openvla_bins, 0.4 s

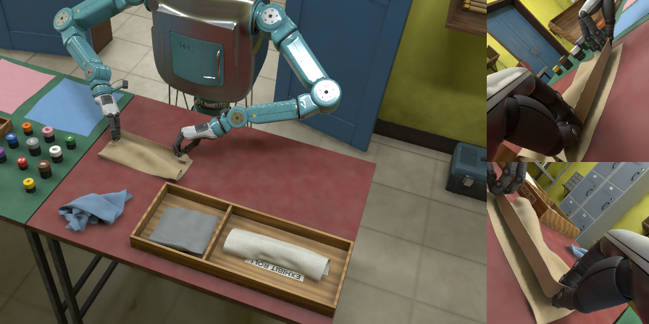R -419 -88 1812, 10 94 33, 33 28 -90, 0, tips 13 39 126, 19 49 125, 5 49 126. L -200 -33 1776, -46 70 54, 85 17 50, 0, tips 15 -46 121, 21 -53 124, 4 -55 124. Base. Camera 2025, 6 -71 -70

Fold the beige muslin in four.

127 126 120 129 128 128 0 128 128 128 128 128 128 128 128 128 127 125 119 128 128 128 0 128 128 128 128 128 128 128 128 128 128 128 128
